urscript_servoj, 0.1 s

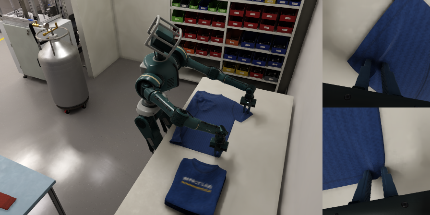R joints 86 31 -120 70 98 -59 127, 537 -231 814, -1 0 -100, 100 1 -1, 20. L joints 63 16 -50 30 51 -81 98, 621 281 815, 1 0 -100, -100 -2 -1, 21. Torso joints 429. Base. Camera 732 -1418 2156, -35 70 -63, 90 43 -3
servoj([1.4987, 0.5428, -2.0899, 1.2267, 1.7157, -1.0336, 2.2189]) # right
rq_move(208) # right
servoj([1.0976, 0.2844, -0.8684, 0.5156, 0.8817, -1.4159, 1.7050]) # left
rq_move(207) # left
set_torso([0.429])
set_base([0.000, 0.000, 0.0000])

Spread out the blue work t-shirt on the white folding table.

servoj([1.4958, 0.5479, -2.0937, 1.2366, 1.7097, -1.0264, 2.2256]) # right
rq_move(220) # right
servoj([1.0912, 0.2886, -0.8668, 0.5238, 0.8837, -1.4234, 1.7065]) # left
rq_move(221) # left
